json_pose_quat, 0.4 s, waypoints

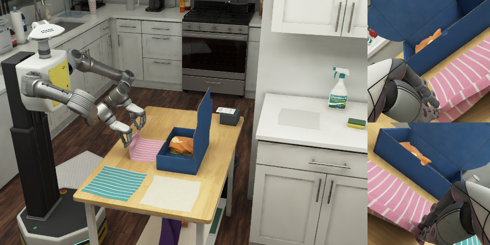R 532 -102 86, 8 0 -100, 100 -3 8, 0, tips 17 42 136, 25 54 136, 6 49 135, -11 52 132. L 540 103 86, 8 0 -100, -100 3 -8, 0, tips 17 -42 134, 25 -54 135, 6 -52 136, -11 -52 132. Base. Camera 1264 -2032 1245, -19 87 -45, 98 21 0
{"right": {"position": [0.532, -0.102, 0.086], "rotation": [0.028, 0.717, 0.696, 0.027], "gripper": 0.000, "thumb": [0.017, 0.042, 0.136], "index": [0.025, 0.054, 0.136], "middle": [0.006, 0.049, 0.135], "ring": [-0.011, 0.052, 0.132]}, "left": {"position": [0.540, 0.103, 0.086], "rotation": [0.029, -0.695, 0.718, -0.027], "gripper": 0.000, "thumb": [0.017, -0.042, 0.134], "index": [0.025, -0.054, 0.135], "middle": [0.006, -0.052, 0.136], "ring": [-0.011, -0.052, 0.132]}, "base": [0.000, 0.000, 0.000]}

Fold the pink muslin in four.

{"right": {"position": [0.577, -0.104, 0.092], "rotation": [0.061, 0.716, 0.693, 0.060], "thumb": [0.019, 0.057, 0.131], "index": [0.023, 0.046, 0.133], "middle": [0.007, 0.048, 0.134]}, "left": {"position": [0.586, 0.102, 0.093], "rotation": [0.061, -0.693, 0.716, -0.061], "thumb": [0.018, -0.052, 0.131], "index": [0.024, -0.050, 0.133], "middle": [0.006, -0.049, 0.134]}}
